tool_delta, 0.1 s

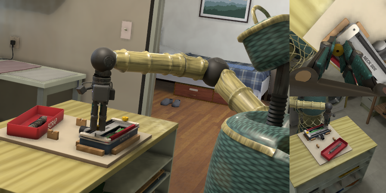R -114 459 1529, 1 100 -1, -16 1 99, 21. Camera 575, 3 22 98, 99 -11 0

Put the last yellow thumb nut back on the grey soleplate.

R505501507500500500479
